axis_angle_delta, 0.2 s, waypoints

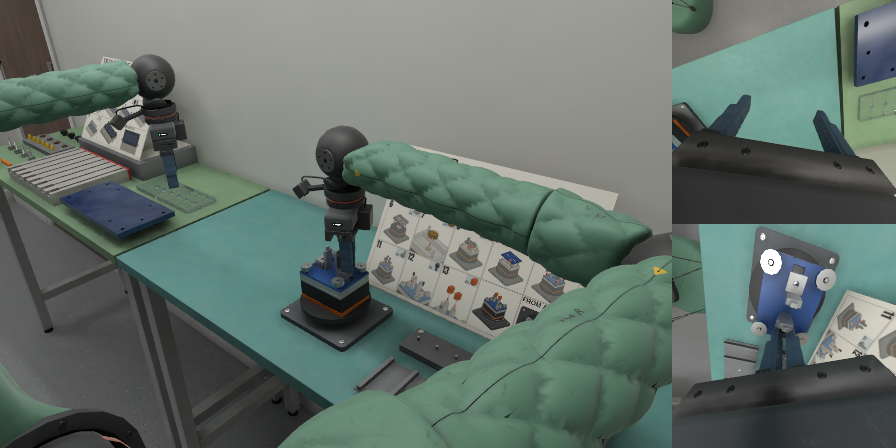R 729 5 980, 0 0 -100, 97 24 0, 7. L 785 460 1064, 0 0 -100, 71 71 0, 88. Camera 6 -388 1487, 77 44 -46, 47 -88 -5

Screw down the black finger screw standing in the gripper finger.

right position: -0.3 0.0 -0.1; rotation: -0.01 -0.01 -1.00 25.5; gripper: 0.0
left position: 0.0 0.0 0.0
